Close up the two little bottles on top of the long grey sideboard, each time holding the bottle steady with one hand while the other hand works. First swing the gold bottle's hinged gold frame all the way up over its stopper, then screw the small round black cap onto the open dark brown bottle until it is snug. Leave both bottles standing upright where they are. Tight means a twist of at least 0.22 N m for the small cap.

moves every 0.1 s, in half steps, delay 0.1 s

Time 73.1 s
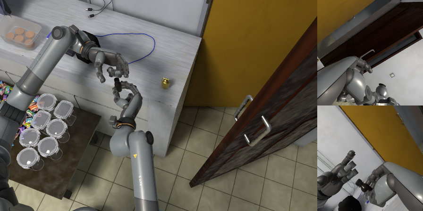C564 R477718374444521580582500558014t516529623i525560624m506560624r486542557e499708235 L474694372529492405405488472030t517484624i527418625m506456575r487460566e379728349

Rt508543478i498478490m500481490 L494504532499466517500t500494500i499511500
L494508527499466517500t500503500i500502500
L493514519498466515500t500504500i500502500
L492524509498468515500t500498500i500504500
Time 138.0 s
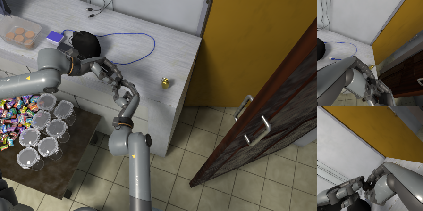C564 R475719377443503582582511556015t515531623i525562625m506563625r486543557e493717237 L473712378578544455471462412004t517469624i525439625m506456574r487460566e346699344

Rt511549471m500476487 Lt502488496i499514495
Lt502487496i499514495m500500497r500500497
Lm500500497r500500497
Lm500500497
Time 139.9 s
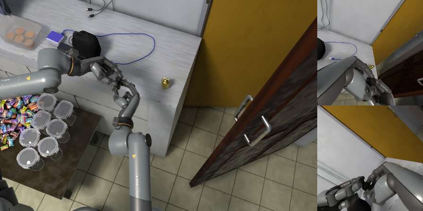C564 R475719377443503582582511556015t517530624i525562625m506562625r486543557e493717237 L473711378577544455471462412008t516470623i525436625m506456568r487460559e345699343

hold
L499498498i500501500
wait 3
Lt501499501m500500507r500500507
Lt501496501
Lm500500506
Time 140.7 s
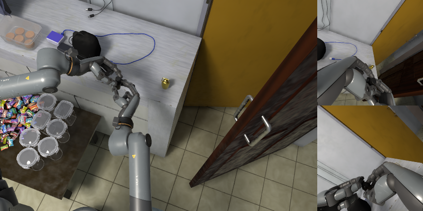C564 R475719377443503582582511556015t517530624i525562625m506562625r486543557e493717237 L473711378577544455471462412007t516470623i525435625m506456569r487460561e345699343

Rt508549471 Lt500494500
Lt500494500r500500501
Lt500497499i500503499
Lt501493498i499508498m500500499r500500499
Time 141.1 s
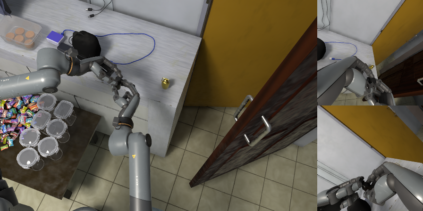C564 R475719377443503582582511556015t517530623i525562625m506562625r486543557e493717237 L473711378577544455471462412003t517465625i525435625m506456575r487460566e345699343

Lt502489496i499513496m500500497r500500497
Lt502487495i499514495
Lt502486495m500500497r500500497
Li499513496m500500497r500500497
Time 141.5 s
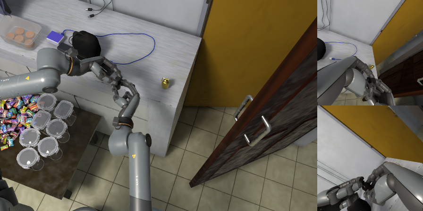C564 R475719377443503582582511556015t516530623i525562625m506562625r486543557e493717237 L473711378577544455471462412001t516464623i525437625m506456572r487460564e345699343

Lt503487496m500500497r500500497
Lt504487496m500500497r500500497
hold
Lm500500497r500499497
Lt504484494i499516494m500500497
Lt505476490i498524490m500500497
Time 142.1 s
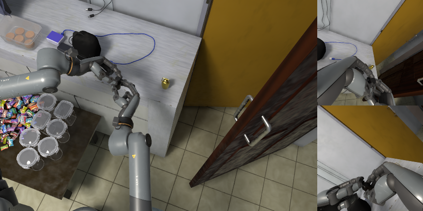C564 R475719377443503582582511556015t516530623i525562625m506562625r486543557e493717237 L473711378577544455471462412001t516464623i525437625m506456567r487459559e345699343

Lt505474489i498526488m500500497r500499499
Lt506474489m500499498
Lr500499499
Lr500499499
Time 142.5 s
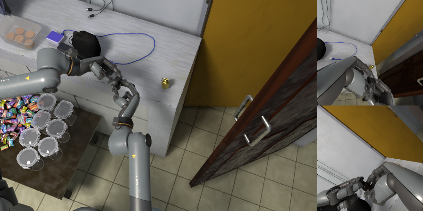C564 R475719377443503582582511556015t516530623i525562625m506562625r486543557e493717237 L473711378577544455471462412000t514463623i525438625m506456564r487458557e345699343

hold
Lt508470486i497529485
Lt509463481i497535480
Lt510463480i497536479
Lt510462480
hold
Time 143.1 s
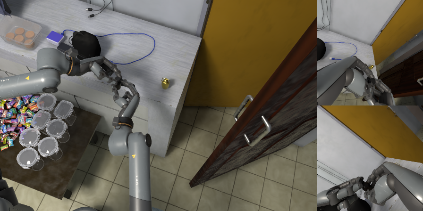C564 R475719377443503582582511556015t516530623i525562625m506563625r486543557e493717237 L473711378577544455471461412000t514463623i525439624m506455564r486457557e345699343

hold
L501500502498506501500t512460477i497539476
L503500503496510501500t513459476i497539475
L501500504494512502500t513459475
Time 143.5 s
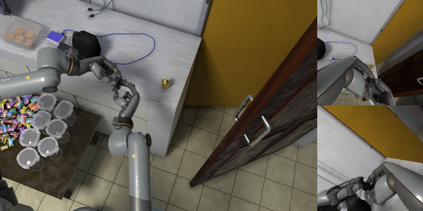C564 R475719377443503582582511556015t516531623i525562625m506563625r486543557e493717237 L473711378576544452469460414000t513463623i525439624m506455564r486457557e346698344

L500500503494512502500
L500500500498508501500e504494505
L500500500500504500500e503492503
hold
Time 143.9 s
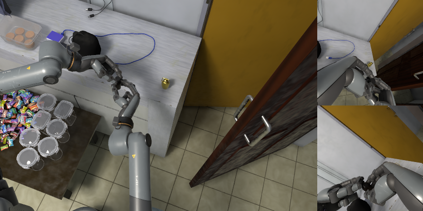C564 R475720377443503582582511556015t516530623i525562625m506562625r486543557e492717237 L473711378572544446464457417000t514463623i525439624m506455564r486457557e348697345

hold
L501500502498510501500t514456472i497542472
L501500502496518501500t514454470i497544469
L501500502497514500500t514454469
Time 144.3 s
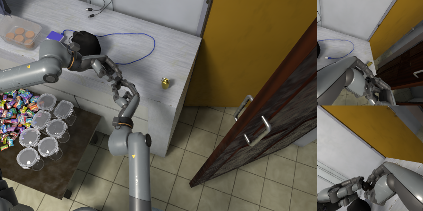C564 R475719377443503582582511556015t516530623i525562625m506562625r486543557e492717237 L473711378570544444462457419000t514463623i525439624m506455564r486457557e348697346

L500500500t514454469
hold
hold
L500500500498508501500
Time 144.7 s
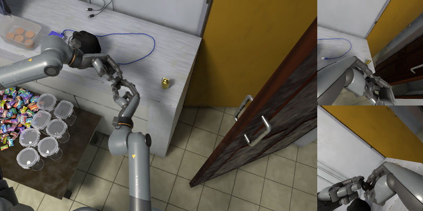C564 R475719377444503583582511556015t516530623i525562625m506562625r486543557e492717237 L473711378567543439457456421000t514462623i525438624m506455564r486457557e350697347

L501500502497514500500
hold
hold
L500500500
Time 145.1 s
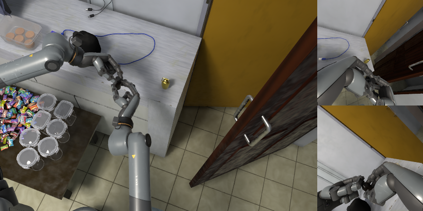C564 R475719377444503583582511556015t516530624i525562625m506562624r486543557e492717237 L473711379563542435453455424000t515462623i525438624m506455564r486457557e351698348

hold
L500500500500502500500
L500500500500508500500
L503500500497512500500
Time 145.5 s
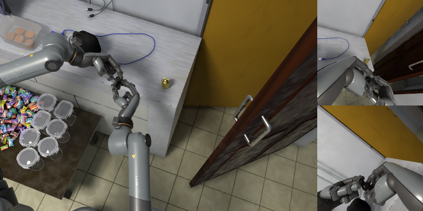C564 R475719377444503583582511556015t516530624i525562625m506562624r486543557e492717237 L473711378563542435452455425000t515462623i525438624m506455564r486457557e352698348

Ri498472486m500478488
L502500499500504500500t514454469i497545468
L499500498
hold
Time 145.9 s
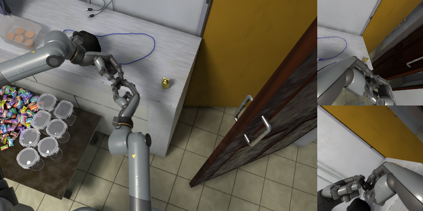C564 R475720377444503583582511556015t517530624i525561624m506561624r486543557e492717237 L474711378560541431449454428000t515463623i525438624m506455564r486457557e353698349

hold
hold
hold
Rm500479490 L499500498502492499500
L497500497506482498500
